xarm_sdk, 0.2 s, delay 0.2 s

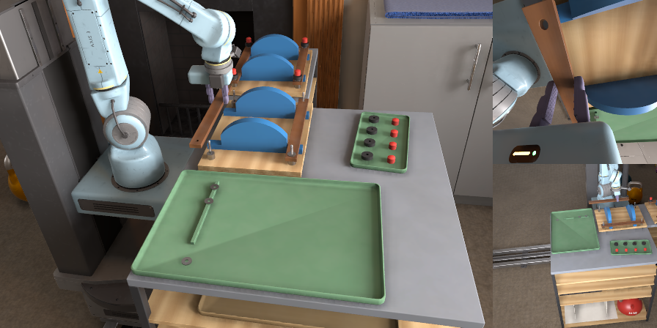R 322 46 112, -1 13 -99, 100 1 -1, 27. Base. Camera 638 -971 654, -21 79 -58, 98 21 -6
arm.set_servo_cartesian([322.2, 45.9, 112.3, -179.6, -7.7, 90.4])
arm.set_gripper_position(315)
base.move(0.0, 0.0, 0.0)

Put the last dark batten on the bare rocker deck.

arm.set_servo_cartesian([296.8, 118.5, 102.7, -179.5, -7.9, 90.5])
arm.set_gripper_position(0)
